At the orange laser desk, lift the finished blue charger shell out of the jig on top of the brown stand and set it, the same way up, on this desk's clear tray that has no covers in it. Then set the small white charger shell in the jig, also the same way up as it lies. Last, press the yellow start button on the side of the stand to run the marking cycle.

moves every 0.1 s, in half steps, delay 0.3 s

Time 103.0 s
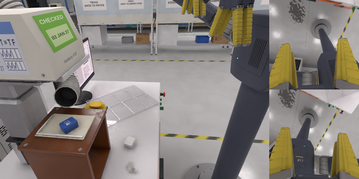C530 R565526455500600500487500599110e550494536 L576539390500600500487500599110e575508308

hold
L490504499500498502500
L474510499499496506497
L450522497499494510500
L426532496498492514500
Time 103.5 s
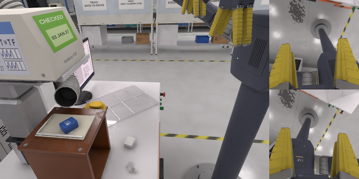C530 R565526455500600500487500599110e550494536 L575539390500600500487500599110e575508308

L408540494498488518497
L398542493495486522494
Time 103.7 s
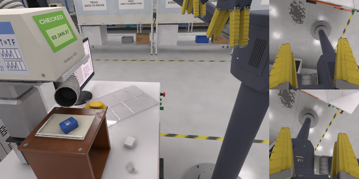C530 R565526455500600500487500599110e550494536 L572540390497600500486500599108e575508308

L394544494495486524500
L394544494495486524497e481522510
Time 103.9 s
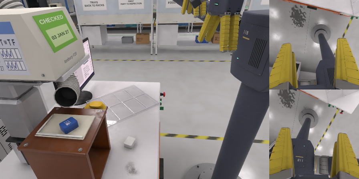C530 R565526455500600500487500599110e550494536 L563544389493600499482500598105e574509308

L394544494495486522500e478524513
L394544494493488521497e478522515
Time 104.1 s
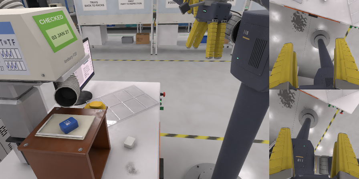C530 R565526455500600500487500599110e550494536 L553549388486599496477501597101e574510308

L394544494493488523500e475520519
L394542494493486523497e475522521
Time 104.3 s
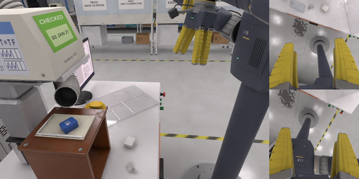C530 R565526455500600500487500599110e550494536 L542553388479598494472500596098e572513309

L394544492493486521500e473524525
L394544494491486521497e470524530
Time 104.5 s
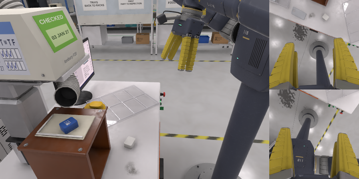C530 R565526455500600500487500599110e550494536 L530558387473596490468501595096e569515310

L394544494491488523500e470526532
L394542494491488523496e467528536
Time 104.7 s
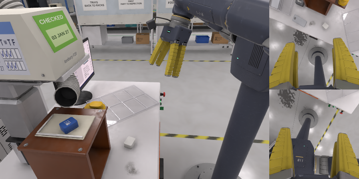C530 R565526455500600500487500599110e550494536 L519562387466593486463500593093e567517313

L396544494489486521500e468524540
L396544494489486521497e469506548
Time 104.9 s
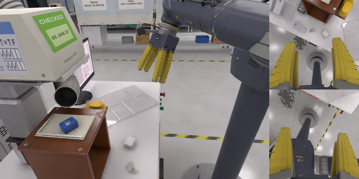C530 R565526455500600500487500599110e550494536 L509567386461590481458501591090e564520316

L394544496489488521500e472488557
L394542494489488521497e472490563
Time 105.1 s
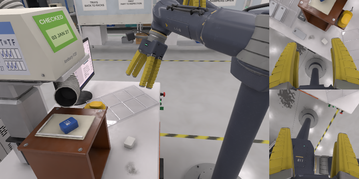C530 R565526455500600500487500599110e550494536 L498571385456586477454500589087e560522319

L394542494489486521500e469494570
L396542494489486519497e468504576
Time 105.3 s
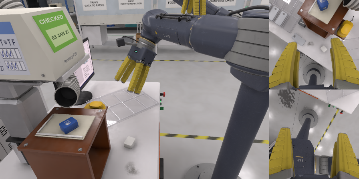C530 R565526455500600500487500599110e550494536 L487576385451582471450501586084e557523325

L398540495489488519500e467520578
L404540495487490519500e467528580
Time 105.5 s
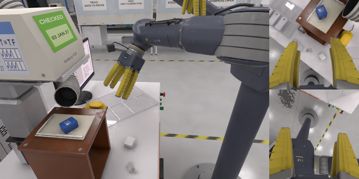C530 R565526455500600500487500599110e550494536 L476581384448578465446501584082e554522331

L420534495490490515500e474526573
L442522498492494511500
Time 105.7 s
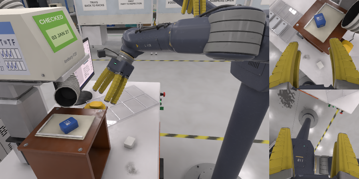C530 R565526455500600500487500599110e550494536 L465585383445573459441501581079e551522339

L466510500495496507500
L486506500497498504497
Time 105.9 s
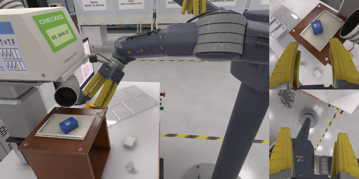C530 R565526455500600500487500599110e550494536 L455590382443568454438501578079e547525348

L498502502500500502497
hold
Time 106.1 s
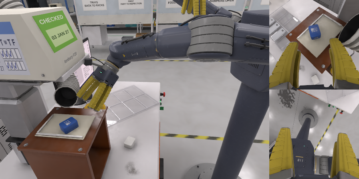C530 R565526455500600500487500599110e550494536 L450591382442565451436501577079e545528354

hold
hold
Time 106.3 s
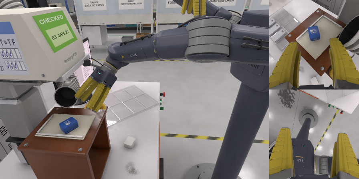C530 R565526455500600500487500599110e550494536 L449592382442564450436501576079e545529356

L491504493500502500500
L480510481500502500497
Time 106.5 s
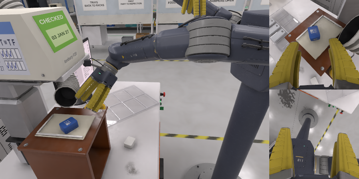C530 R565526455500600500487500599110e550494536 L449592382441564451436500577077e545529356

L466518467500504500500
L457522460
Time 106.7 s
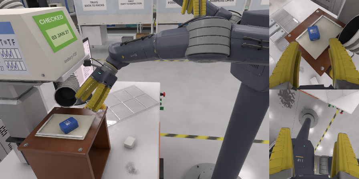C530 R565526455500600500487500599110e550494536 L449592382441564451436500577077e545529356

L457526458500504500500
L460528465
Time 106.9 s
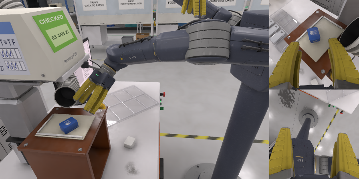C530 R565526455500600500487500599110e550494536 L446593380441564451437501577074e544531355

L467528472
L473526478500502502500
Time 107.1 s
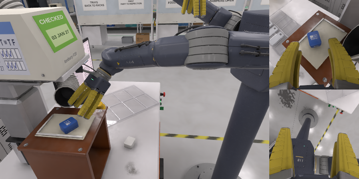C530 R565526455500600500487500599110e550494536 L441596375441565452437501578074e544534355

L478522483
L483518488
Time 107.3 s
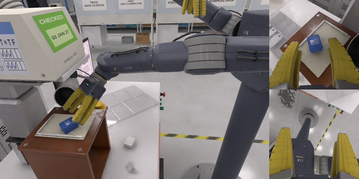C530 R565526455500600500487500599110e550494536 L437599372440565452438501579074e543538355

L491512493
hold
